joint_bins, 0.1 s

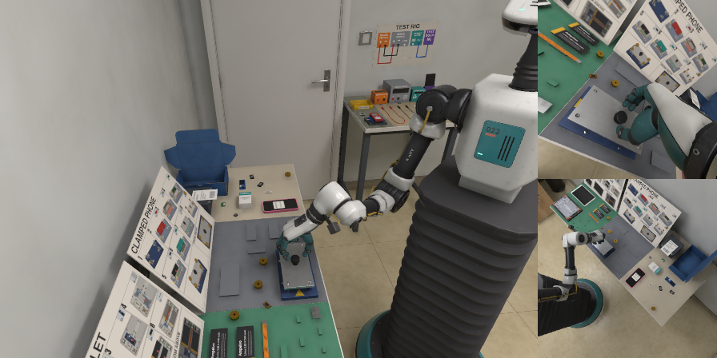R joints 5 11 110 -13 -86 40, 441 -348 87, 1 0 -100, 76 -65 1, 40, tips 15 20 124, 24 75 125, 6 74 125, -10 40 63, -22 39 57. Torso joints 440. Base. Camera 991 143 839, -57 -62 -54, -71 70 -4

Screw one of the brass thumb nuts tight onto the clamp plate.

129 128 131 128 124 127 106 128 128 128 128 128 128 128 128 128 128 128 129 128 128 128 128 128 128 128
